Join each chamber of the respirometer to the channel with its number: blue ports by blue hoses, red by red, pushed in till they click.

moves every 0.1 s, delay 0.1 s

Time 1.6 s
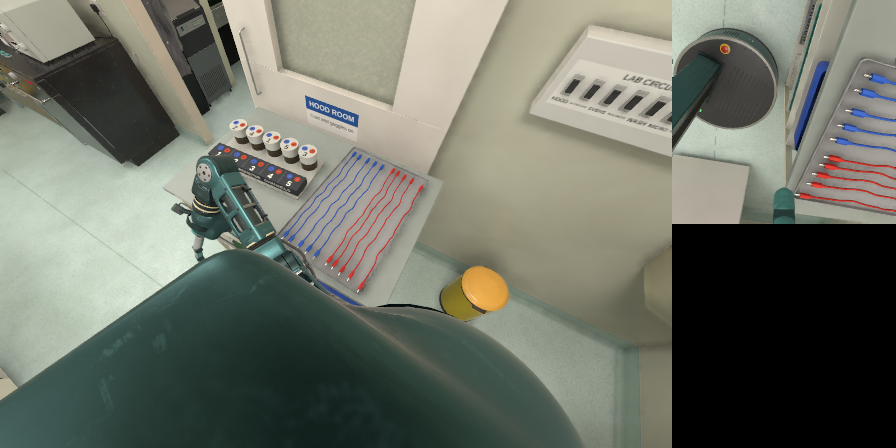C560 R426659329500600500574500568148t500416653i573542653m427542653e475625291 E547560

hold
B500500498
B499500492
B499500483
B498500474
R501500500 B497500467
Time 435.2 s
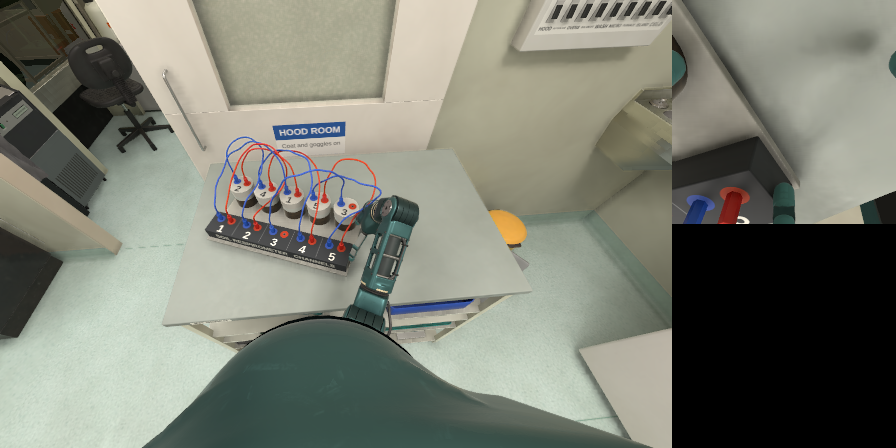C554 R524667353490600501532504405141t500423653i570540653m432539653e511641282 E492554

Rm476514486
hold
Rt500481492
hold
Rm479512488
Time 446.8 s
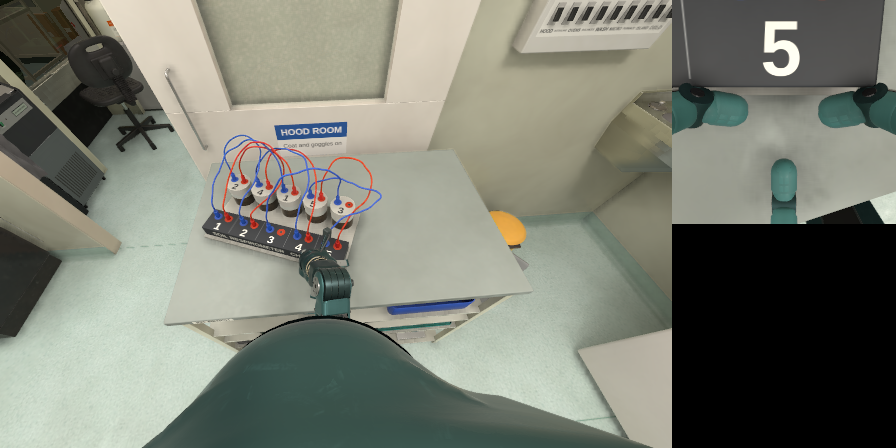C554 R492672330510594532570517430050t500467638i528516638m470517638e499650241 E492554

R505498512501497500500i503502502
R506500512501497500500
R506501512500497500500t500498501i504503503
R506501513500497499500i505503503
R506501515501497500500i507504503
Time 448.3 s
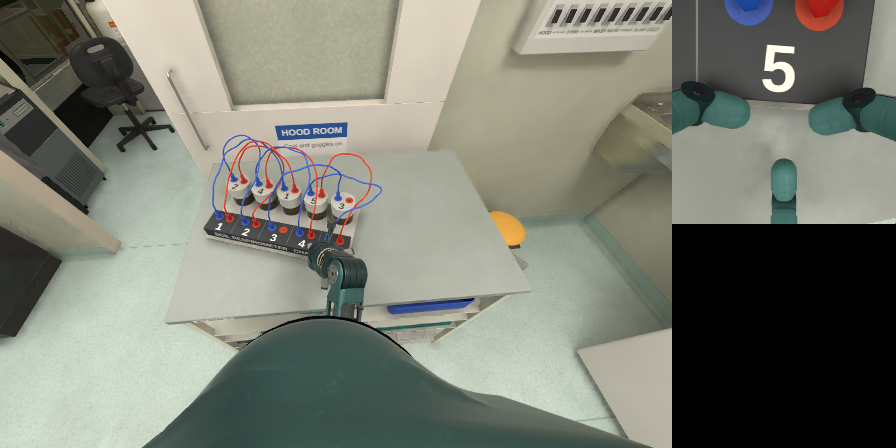C554 R497670338506592538578519441045t500468637i522513635m470517638e499650249 E492554

R509498524502498500500t500493503i525515509
R508497524502498500500i527516509
R508497524502498499500t500493502i528516509
R507496523503498499500i530517509
R507496522503497500500i531518508
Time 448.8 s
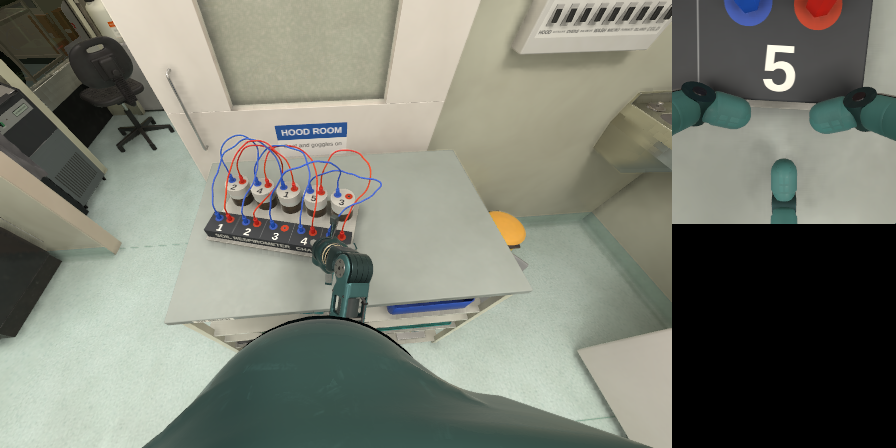C554 R499669341505592539580520443045t500468637i523513636m470517638e500650252 E492554

R508496522503497500500t500494501
R508496522503497499500t500497500i531518505
R508495522503496499500i531518505
Rt500502498i531518504
Rt500504500i531518504
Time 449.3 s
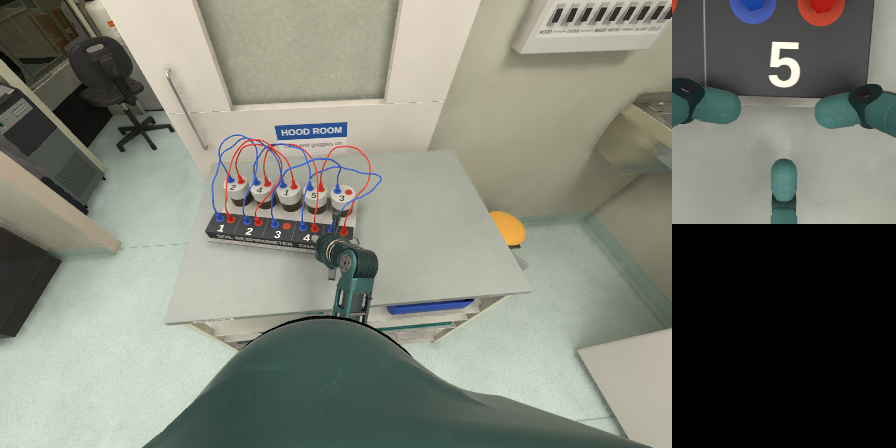C554 R501669344503591542582522446052t500462638i527515639m470517638e501650254 E492554

R504498512t500504501
R501502504i491495498
Rt500500503i480488499m498501503
R498499493499500499500t500497506i480488501m497502505
R497497488497501500500t500496505i488493501
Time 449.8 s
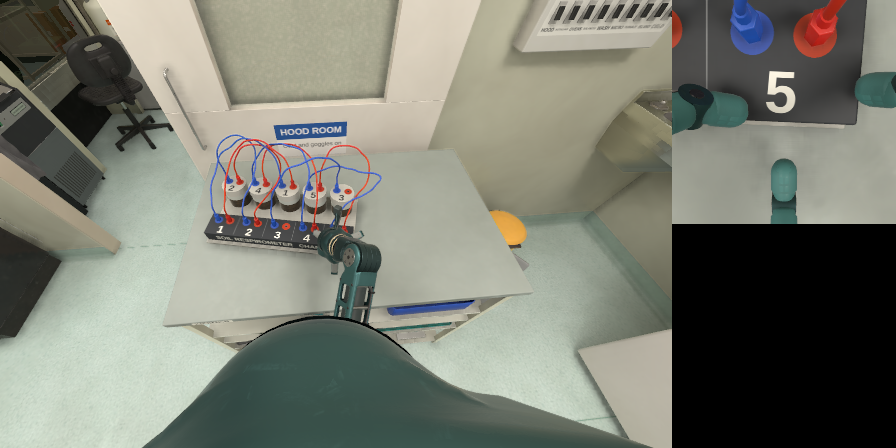C554 R501667347503590544583522449063t500467638i544526642m470517639e501650255 E492554

R496496485496501500500t500495505i492495501
R495495484497501500500t500497502
R495494483497502500500t500500501i498499500
R495493483497502500500t500501499i501500500
R495499488497501500500
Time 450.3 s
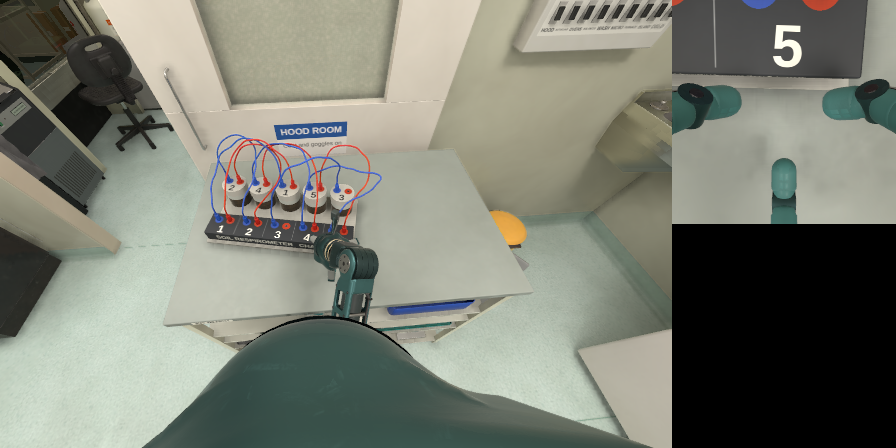C554 R499664338504592538581519445058t500462644i531518643m467519643e500650251 E492554

R496509494496501501500t500501499
R497515498
R497516501498500500500
R498512501498500500500
hold
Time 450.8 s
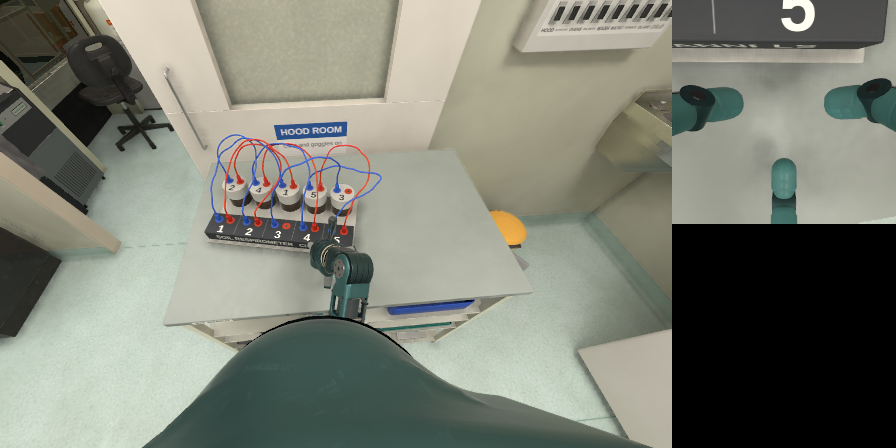C554 R497670336504594533581517443058t500463643i532519643m467519643e499650249 E492554

hold
hold
hold
R500501504
R500503509
R501504511
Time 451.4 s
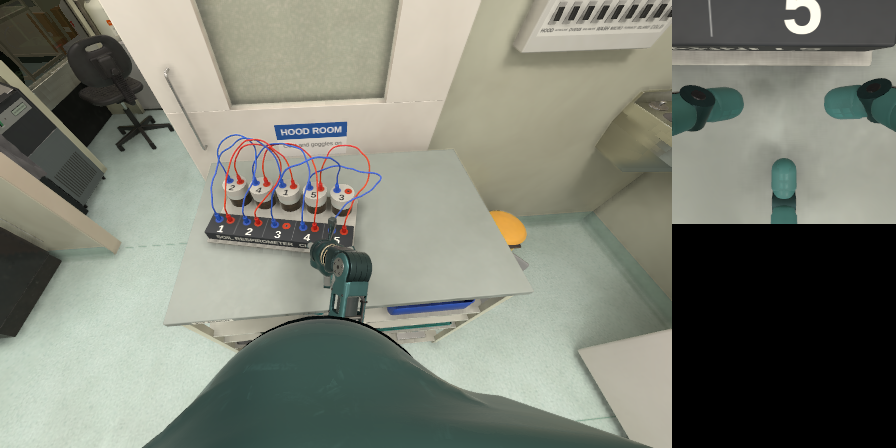C554 R497671337504594533581517443058t500463643i532519643m467519643e499650250 E492554

R501503510
R501501508
R501500507
R501500507
R501500508500499500500
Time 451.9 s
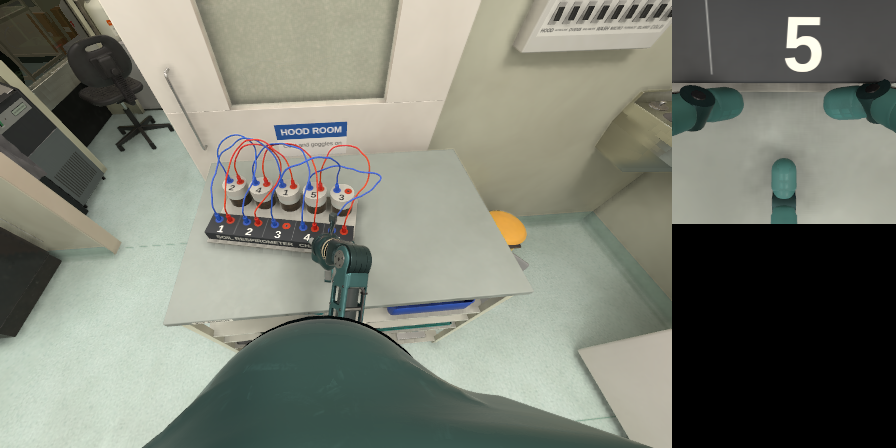C554 R498672342504594533580516443058t500463643i531518643m467519643e500650254 E492554

R501500510
R501500511500498500500i502501500
R500500513500497500500i503502501
R500499514500496500500
R500499515500495500500i505503502
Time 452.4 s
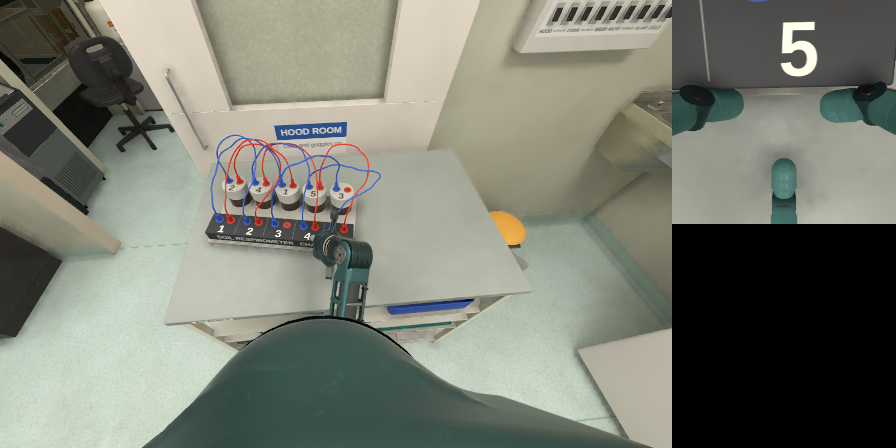C554 R498672345504594533580517442056t500463643i529517642m467519643e500650258 E492554

R500500517500494500500
R500500518500493500500i507504502
R499499520500493499500
R499499522500493499500i509505502
R499500523500492500500i510506503
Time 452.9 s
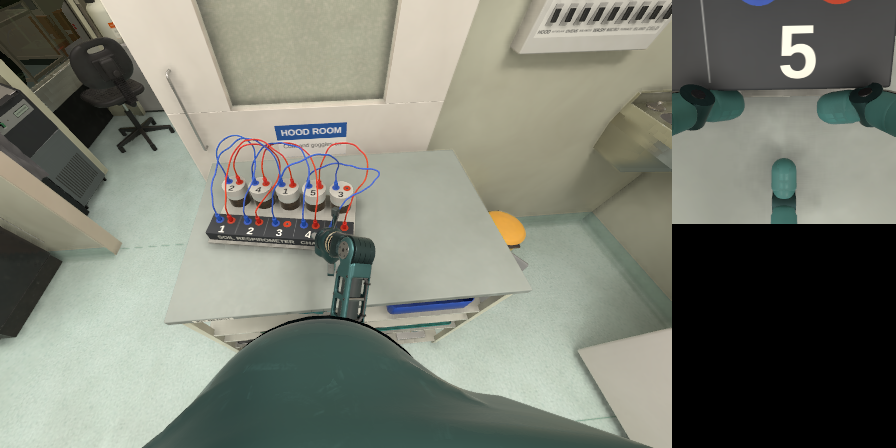C554 R499671347503594533582517445054t500464643i528516642m467519643e501649261 E492554

R501503522499493500500t500496501i511506504
R500503524499493500500i512507505
R500503526499493500500t500495502i514508505
R499503526499493501500i515509505
R499504527499493501500t500494502i516509506
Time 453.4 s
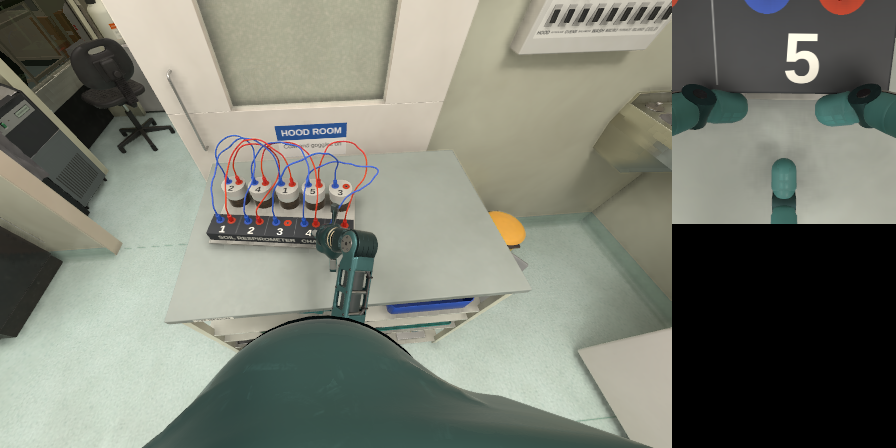C554 R500670351502594534585517449052t500466642i527515641m467519643e502649266 E492554

R499504528i518510506
R499505507499500500500t500494501i517510505m502499498
R499505507499500500500i518510505
R500506509t500496499i514508502
Rt500500499i511506502
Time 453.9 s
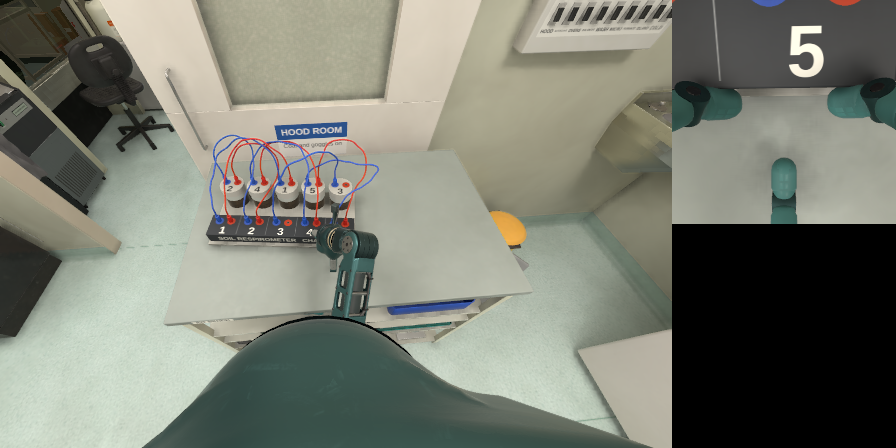C554 R500671349502594534584517449059t500462642i534520643m469518641e502649263 E492554

Ri510506502
Rt500502500
R500502510t500502500i509505502
R500502508t500502500i509505502
R500501507
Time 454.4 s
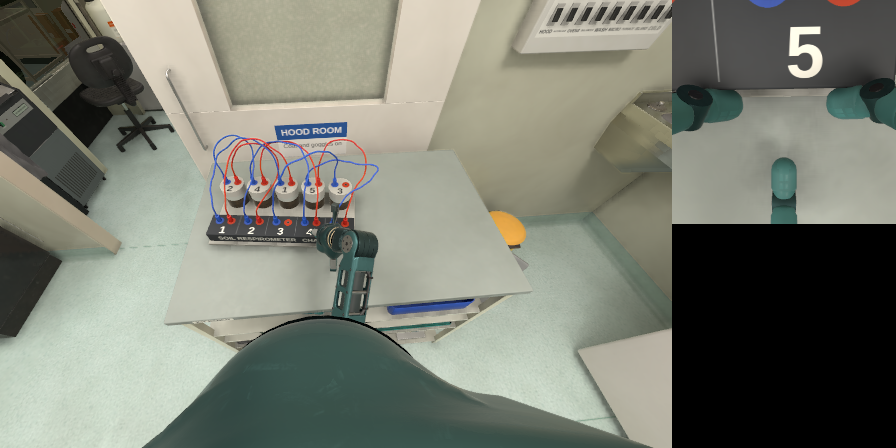C554 R500671350502594534584517449058t500463642i533519643m469518641e502649264 E492554

R501501506i508505502
Ri507504502
R500501504i507504501
Ri506504501
R500501503
R500500502i505503501
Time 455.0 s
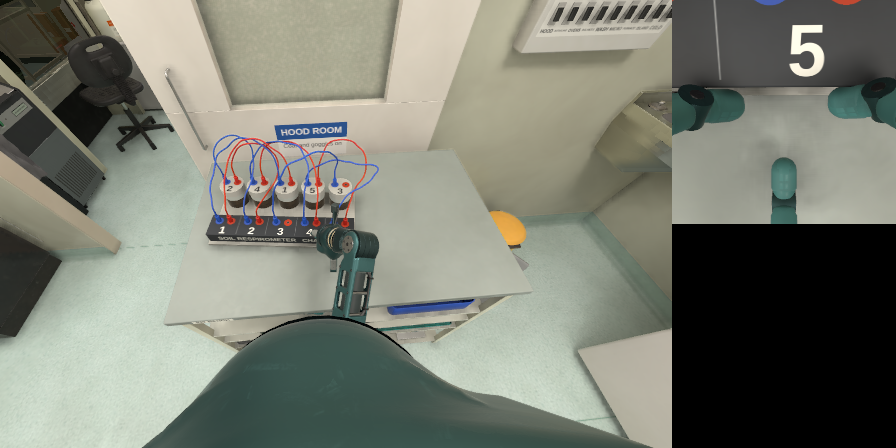C554 R500671349502594534585517450058t500464642i534520642m469518641e502649263 E492554

R501500501499498500500i504502501
R501501497497498500500i503502501
R502502493496498500500i502501501
R501505492494498501500i498499500
R500508494493499501500i495497499
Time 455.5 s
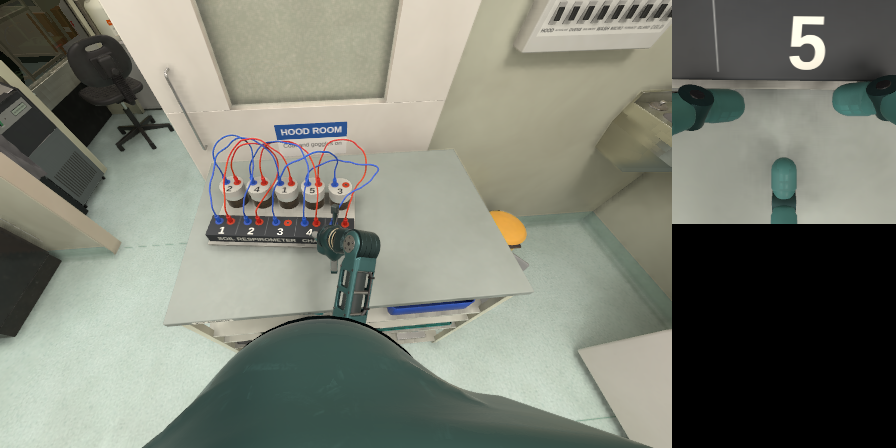C554 R500671347501595531586515451060t500464642i537521643m469518641e502648262 E492554

R499509499493500500500i495497498
R499509502494500500500
R499505504
R499502505499500500500
R500500504
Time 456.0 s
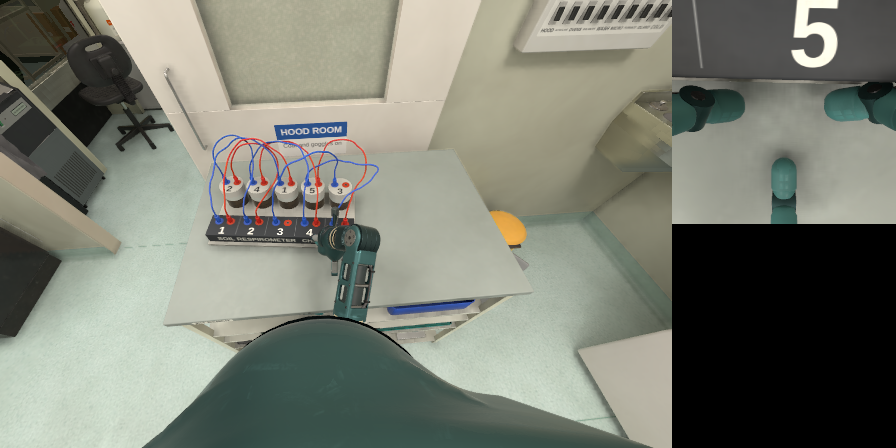C554 R500675346500598521586511450056t500464642i532518641m469518641e503648266 E492554

R500499504
R500499506
R500499507
R500499509i502501501
R500499510500498500500
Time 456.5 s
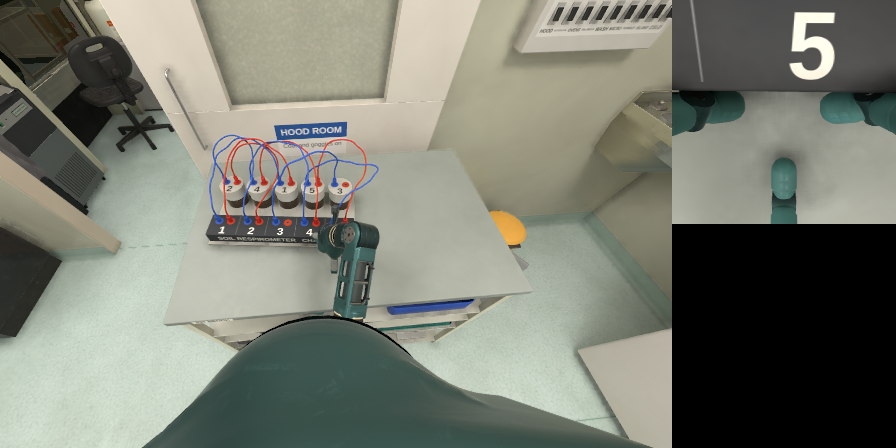C554 R500675348500598520585511449054t500464642i529517641m469518641e503647268 E492554

R500499511i504502501
R500499513500496499500i505503501
R501498515501496499500
R501498517501496500500i507504502
R501497517501495500500
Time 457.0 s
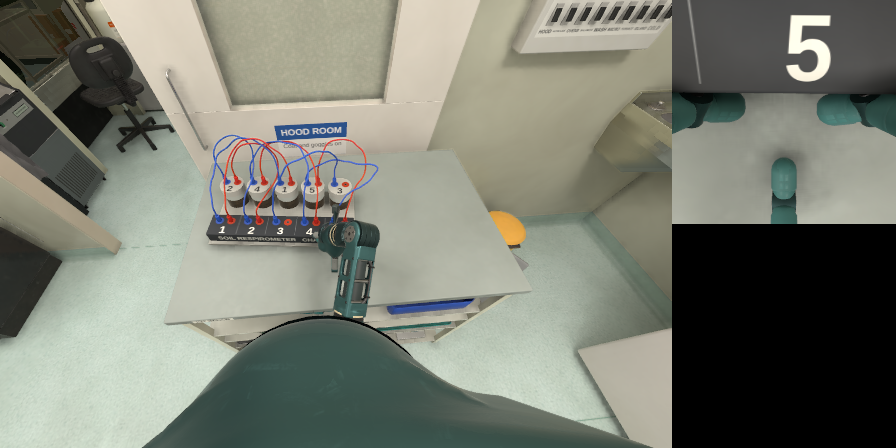C554 R500675349500598521585511449052t500464641i528516641m469518641e503647270 E492554

R501497518t500499500i508505502
R501497519500495499500i509505502
R501496519500495499500
R501496519501495499500t500498500i510506502
R501496519501495499500i511506502
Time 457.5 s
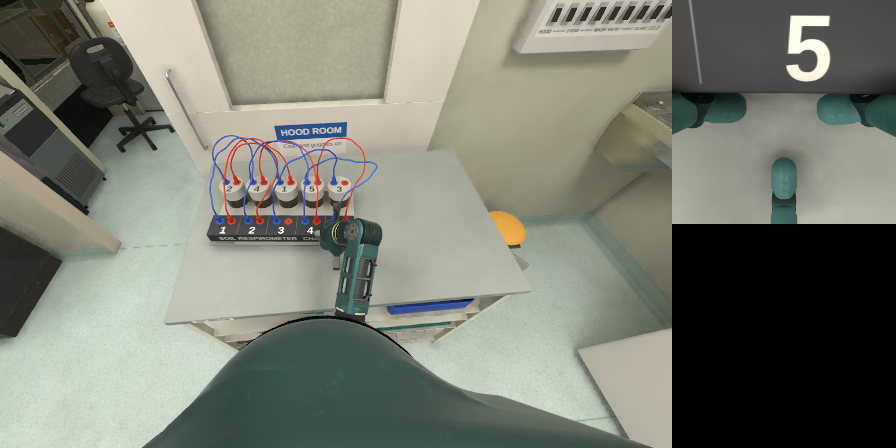C554 R501675351499598522586512451052t500465641i528516641m469518641e504647272 E492554

R501495519501495499500
R501495519501495499500t500497500i512507501
R501495519501495499500
R500494519502495499500i513507501
R500494518502495499500i513508502
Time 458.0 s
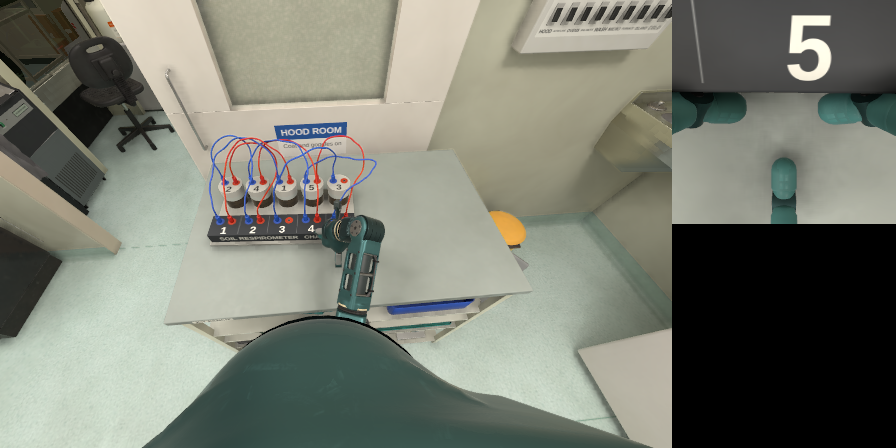C554 R502675354498597523588513454053t500465641i529516641m469518641e505646274 E492554

R501494518502495498500
R501494518502495498500t500498500i513508502
R500493518502495499500
R500493518502495499500i514508502
R500494518t500499499
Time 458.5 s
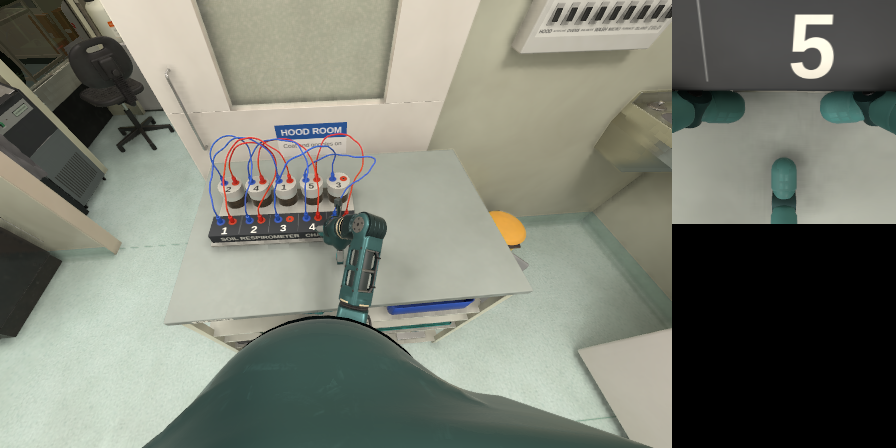C554 R503675356497597524589514456054t500464640i530517641m469518641e505645275 E492554

R500494518502495498500
R500494518503494498500
R500493518t500499500
R500493518502495499500i513508501
R500493519503494499500t500501500
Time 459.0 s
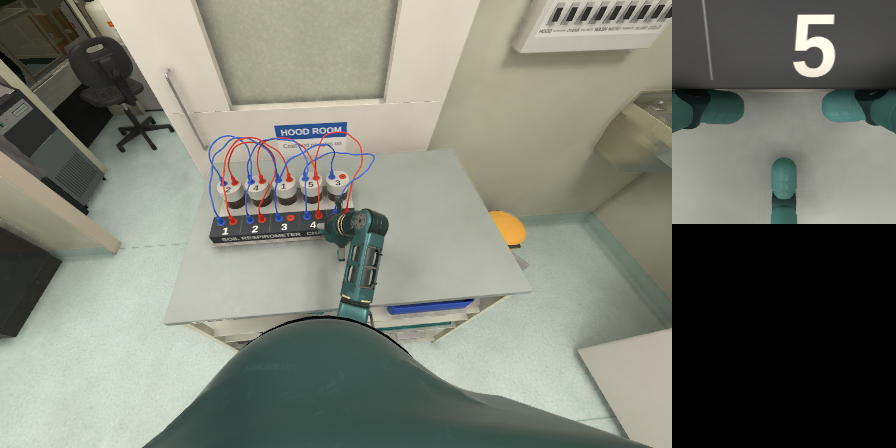C554 R503674358496597525590514459055t500464639i531518642m469518641e506644278 E492554

R500493517
R500493510
R501494502t500500501
R501496495500496498500t500499502
R502498490
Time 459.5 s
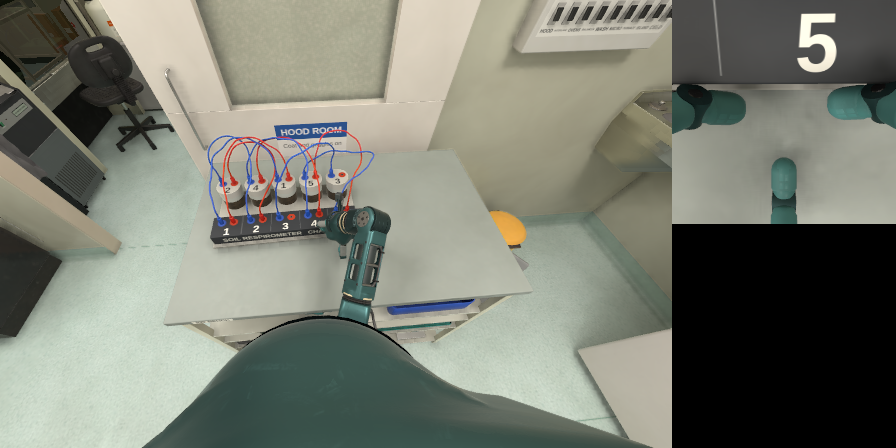C554 R504673359496596528591515462058t500465639i535520642m469518641e507644277 E492554

R503499486i501501500
R503499486i491495499
R501499492i489494499
hold
Ri495497499
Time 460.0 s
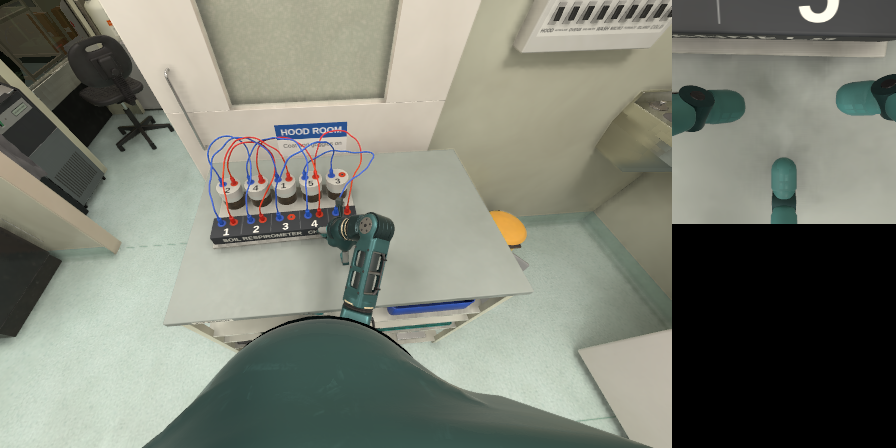C554 R505672353496596527592514464059t500464641i536521642m469518641e507645273 E492554

hold
R500500499500499499500t500501499i496498496m503498496
R502498497502497497500t500504495i495497495m504498495
R503497496505494494500
R505495495507491491500t500503497
